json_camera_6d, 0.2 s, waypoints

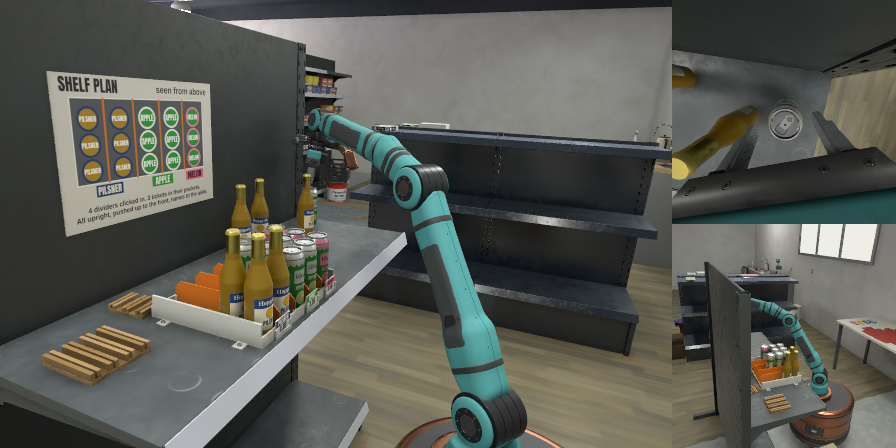R -99 -156 1660, -22 94 26, 5 -26 96, 76. Base. Camera 460, 4 -96 -26
{"arm": {"position": [-0.099, -0.156, 1.660], "rotation": [-0.974, -0.225, -0.013, 0.046, -0.259, 0.965], "gripper": 0.076}, "base": [0.000, 0.000, 0.000]}

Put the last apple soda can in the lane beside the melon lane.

{"arm": {"position": [-0.098, -0.118, 1.671], "rotation": [-0.966, -0.243, 0.088, 0.151, -0.253, 0.956], "gripper": 0.070}, "base": [0.000, 0.000, 0.000]}
